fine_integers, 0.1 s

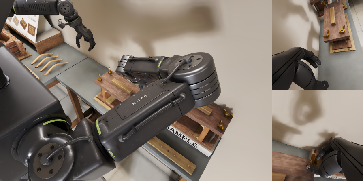R 500 -61 178, 0 3 -100, 93 -37 -1, 5, tips 13 27 105, 13 53 105, 5 37 53, -8 35 47, -18 35 43. L 463 325 233, -16 19 -97, -62 75 25, 40, tips 13 -13 104, 20 -65 105, 5 -66 105, -9 -34 55, -18 -33 50. Base. Camera 66 -385 761, 51 44 -74, 68 -73 3
50038,-6144,17814,-25755,-17549,-325,513,1273,2722,10462,1283,5259,10506,510,3732,5323,-820,3504,4719,-1823,3507,4264,46257,32519,23342,10279,-28557,-3553,3994,1257,-1287,10407,1977,-6514,10508,540,-6567,10531,-870,-3413,5504,-1807,-3289,5006,0,0,0

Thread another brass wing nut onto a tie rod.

50039,-6095,17294,-25726,-17486,-329,0,1473,4092,10048,1485,3965,10085,505,3734,5316,-826,3516,4695,-1736,3427,4337,46253,32531,23347,10281,-28558,-3545,4041,1271,-1272,10401,1981,-6518,10506,538,-6584,10535,-871,-3412,5513,-1782,-3292,5013,2,6,1
